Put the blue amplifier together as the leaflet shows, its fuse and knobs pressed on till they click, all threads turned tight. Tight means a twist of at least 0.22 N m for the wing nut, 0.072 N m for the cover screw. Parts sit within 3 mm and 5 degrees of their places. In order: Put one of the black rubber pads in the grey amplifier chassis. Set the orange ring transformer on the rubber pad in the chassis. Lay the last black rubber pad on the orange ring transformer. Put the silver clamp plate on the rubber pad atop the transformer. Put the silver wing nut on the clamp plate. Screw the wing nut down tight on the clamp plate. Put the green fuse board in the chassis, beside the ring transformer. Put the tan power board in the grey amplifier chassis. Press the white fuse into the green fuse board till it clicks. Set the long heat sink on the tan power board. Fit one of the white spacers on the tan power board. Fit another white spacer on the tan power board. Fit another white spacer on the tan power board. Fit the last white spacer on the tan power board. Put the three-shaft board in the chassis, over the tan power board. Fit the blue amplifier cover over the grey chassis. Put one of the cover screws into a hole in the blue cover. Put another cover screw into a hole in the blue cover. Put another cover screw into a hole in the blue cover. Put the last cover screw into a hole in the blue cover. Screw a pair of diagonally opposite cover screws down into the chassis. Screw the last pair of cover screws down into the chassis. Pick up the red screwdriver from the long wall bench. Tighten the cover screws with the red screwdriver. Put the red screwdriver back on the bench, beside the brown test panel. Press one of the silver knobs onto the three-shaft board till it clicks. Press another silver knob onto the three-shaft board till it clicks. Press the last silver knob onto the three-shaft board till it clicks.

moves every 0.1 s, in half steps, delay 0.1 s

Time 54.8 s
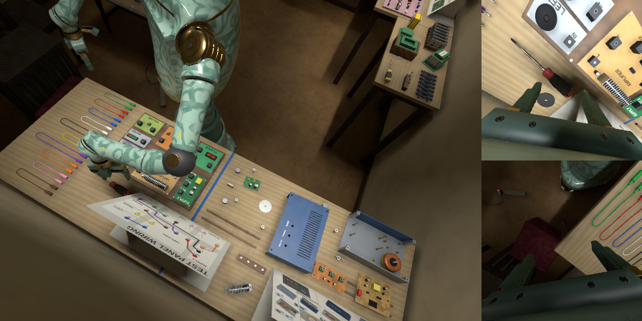C563 R345728481500600500546500411110e369655546 L403737335503599490599499514076e471666328

L476524401500436502500
L479536409498440502500
L482546426498446502500
L489548456498462502500
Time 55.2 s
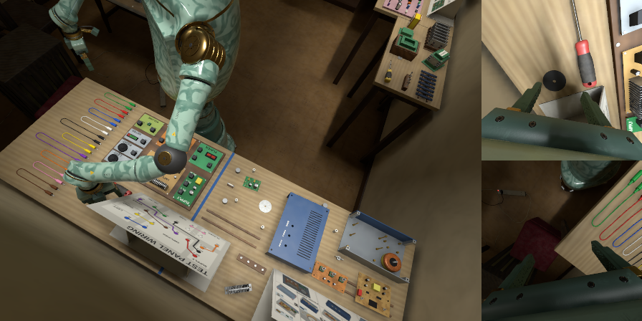C563 R345728481500600500546500411110e369655546 L398745316506599492584499555076e463668331

L495544483498480502500
L498526498
L500508500
hold
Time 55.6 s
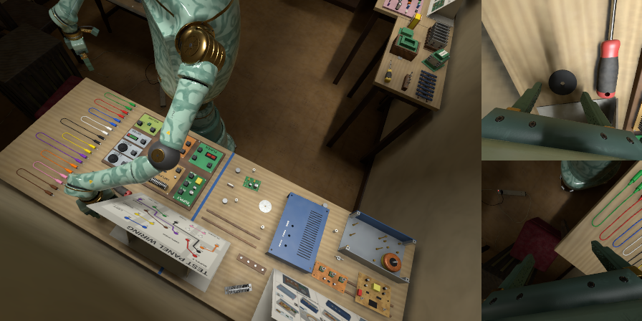C563 R345728481500600500546500411110e369655546 L398751313507599492578500562076e460671334

L502500500500500500500
hold
L500502502
L500516502
L500530502
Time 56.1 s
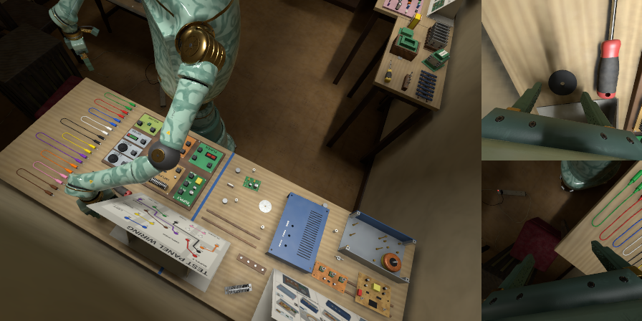C563 R345728481500600500546500411110e369655546 L398753313507599492578500562076e459671335

L500528502
L502518500
L502508500
L500502500
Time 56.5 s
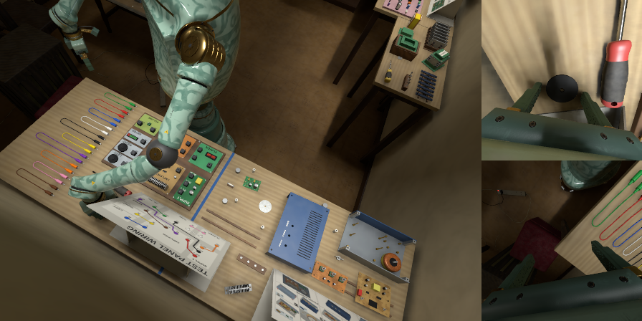C563 R345728481500600500546500411110e369655546 L398757314507599492578500562076e458673337

hold
hold
L500502500500500500479
hold
hold
